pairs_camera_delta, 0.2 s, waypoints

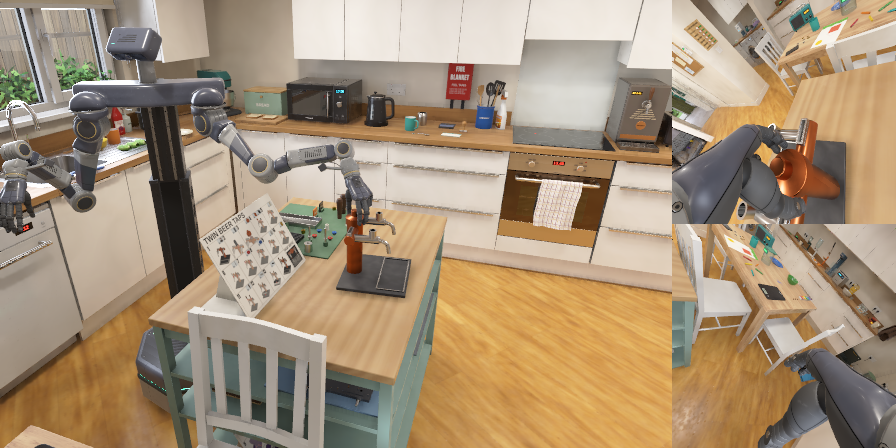R -1029 -8 1516, 0 91 42, 20 41 -89, 96, tips 15 -12 123, 21 106 124, 4 106 125, -13 107 122, -28 104 102. L 68 -25 1603, 0 91 42, -46 -38 81, 74, tips 15 -2 124, 24 -91 125, 6 -91 125, -10 -40 64, -21 -39 58. Base. Camera 877, 0 -91 -42

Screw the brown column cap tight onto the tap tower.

R: position x=+0 y=+0 z=+0 rotation rx=+0.1 ry=+0.0 rz=-0.1 | L: position x=-1 y=+0 z=+0 rotation rx=+0.0 ry=-22.1 rz=-10.4 grip=+1 thumb thumb_x=+0 thumb_y=+0 thumb_z=+0 index index_x=+0 index_y=+0 index_z=+0 middle middle_x=+0 middle_y=+0 middle_z=+0 ring ring_x=+0 ring_y=+0 ring_z=+1 little little_x=+0 little_y=+0 little_z=+1 | base forward=+0 left=+0 turn_left=+0.0
